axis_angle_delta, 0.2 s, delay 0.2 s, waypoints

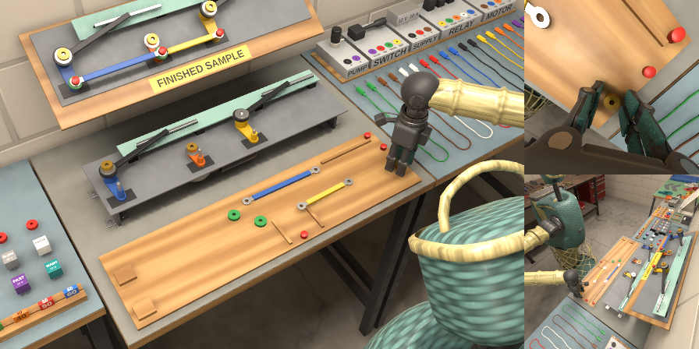R 559 -507 29, 0 0 -100, 34 -94 0, 38. Camera -17 416 1120, 51 -42 -75, -61 -79 3

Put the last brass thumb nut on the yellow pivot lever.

position: 0.0 0.0 0.1; rotation: 0.07 -0.83 -0.55 0.3; gripper: 0.0
